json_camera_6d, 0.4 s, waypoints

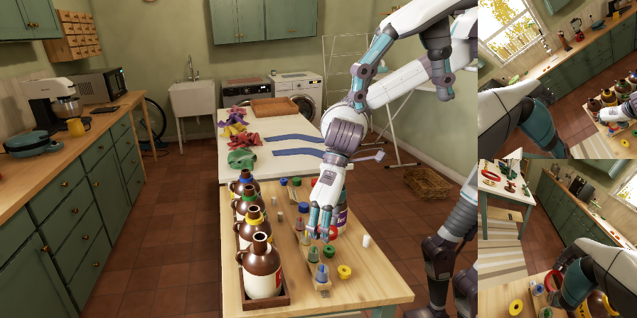R 235 184 740, 8 90 43, -66 37 -65, 47, tips 22 23 153, 34 90 154, 9 90 154. L 258 -102 440, 8 90 42, 100 -9 2, 119, tips 22 14 152, 30 -130 154, 6 -130 154. Camera 664, -8 -90 -42
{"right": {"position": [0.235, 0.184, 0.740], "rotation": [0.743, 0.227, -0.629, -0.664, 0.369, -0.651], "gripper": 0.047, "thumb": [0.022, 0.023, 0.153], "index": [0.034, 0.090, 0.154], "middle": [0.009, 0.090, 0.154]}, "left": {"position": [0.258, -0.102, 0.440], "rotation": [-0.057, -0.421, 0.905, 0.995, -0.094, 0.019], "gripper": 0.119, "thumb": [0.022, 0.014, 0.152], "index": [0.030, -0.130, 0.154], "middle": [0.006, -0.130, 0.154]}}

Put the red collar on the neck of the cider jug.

{"right": {"position": [0.078, 0.156, 0.712], "rotation": [0.691, 0.255, -0.677, -0.718, 0.348, -0.602], "gripper": 0.032, "thumb": [0.023, 0.040, 0.150], "index": [0.033, 0.080, 0.153], "middle": [0.009, 0.082, 0.152]}, "left": {"position": [0.258, -0.102, 0.440], "rotation": [-0.057, -0.422, 0.905, 0.995, -0.094, 0.019], "gripper": 0.119, "thumb": [0.022, 0.014, 0.152], "index": [0.030, -0.130, 0.154], "middle": [0.006, -0.130, 0.154]}}
